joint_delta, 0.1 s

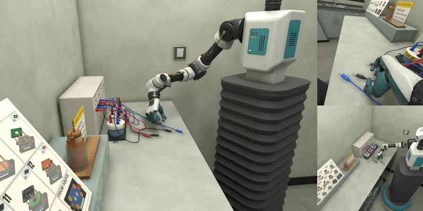R joints -9 45 103 82 -63 -16, 359 -296 39, -22 44 -87, 89 45 0, 13, tips 17 28 106, 17 67 108, 6 44 74, -10 40 66, -21 39 59. Torso joints 452. Base. Camera 1017 562 512, -56 -76 -33, -80 59 0

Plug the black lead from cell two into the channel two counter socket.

R501495497494499497499t500500500i500500500m500500500r500500500l500500500
